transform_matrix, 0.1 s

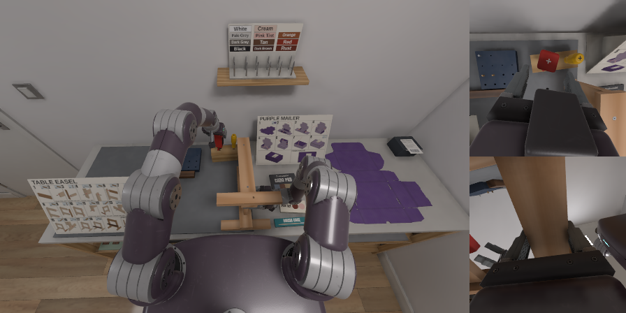R 358 -56 156, -2 100 0, -100 -2 5, 70. L 665 74 256, 46 -9 -89, -20 -98 0, 72. Base. Head -1 53. Camera 19 -2 925, 60 -1 -80, -2 -100 0
right matrix: -0.054 -0.998 -0.016 0.358 -0.006 -0.015 1.000 -0.056 -0.999 0.054 -0.005 0.156; gripper: 0.070
left matrix: 0.868 -0.197 0.457 0.665 -0.176 -0.980 -0.088 0.074 0.465 -0.004 -0.885 0.256; gripper: 0.072
base: 0.000 0.000 0.000
head: -0.022 0.925

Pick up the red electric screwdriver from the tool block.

right matrix: -0.054 -0.998 -0.015 0.358 -0.006 -0.015 1.000 -0.056 -0.999 0.054 -0.005 0.156; gripper: 0.060
left matrix: 0.865 -0.182 0.468 0.669 -0.162 -0.983 -0.083 0.075 0.475 -0.004 -0.880 0.254
